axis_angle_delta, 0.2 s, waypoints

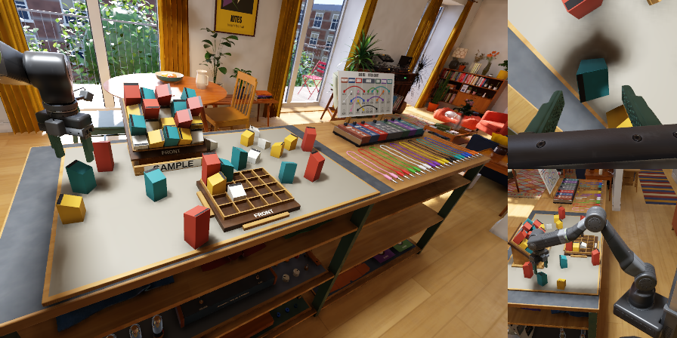R 606 274 130, 0 0 -100, 2 -100 0, 72. Base. Camera 48 -226 515, 86 1 -51, 9 -99 14

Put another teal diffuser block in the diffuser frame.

position: 0.0 -0.2 -3.0
base: 0.0 0.0 0.0
